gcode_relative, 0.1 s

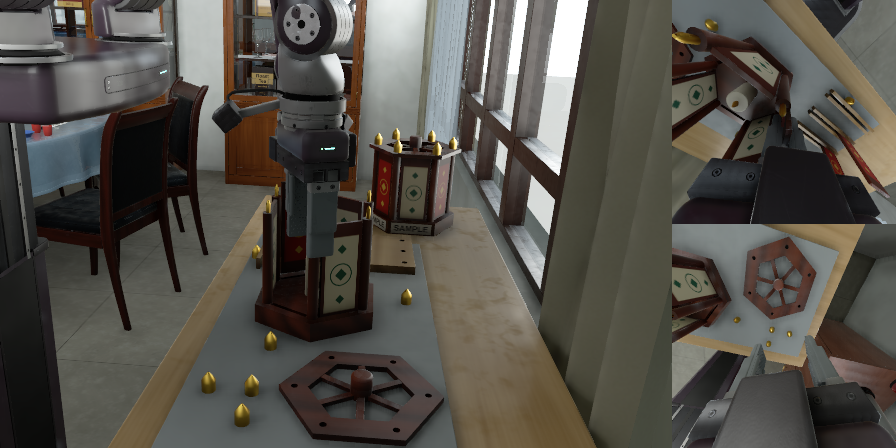R 432 -282 234, 1 0 -100, 44 -90 0, 58. L 378 48 164, 1 0 -100, -51 86 -1, 9. Base. Camera 497 -927 471, -5 94 -32, 100 7 4

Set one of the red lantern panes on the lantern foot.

T2 G91 G1 X1.0 Y-1.7 Z-0.2 A0.7 B0.7 C0.0 S0.3
